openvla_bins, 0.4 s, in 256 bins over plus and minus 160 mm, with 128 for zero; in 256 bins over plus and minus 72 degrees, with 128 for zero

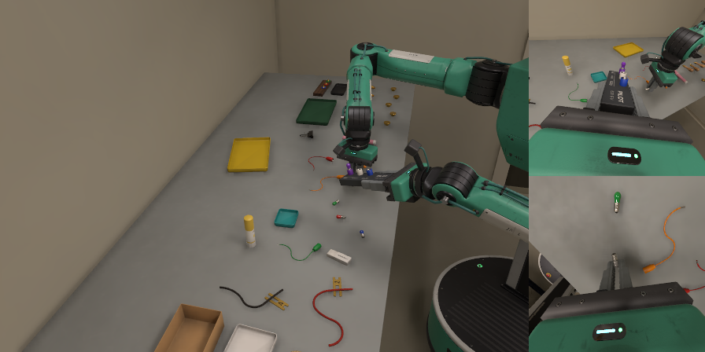R 283 10 1390, 7 84 55, -82 -26 51, 9. L 263 9 1081, -60 -4 80, 74 -41 53, 43. Camera 832, -7 -83 -55

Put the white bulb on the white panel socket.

117 121 95 113 164 164 0 128 128 128 128 128 128 78
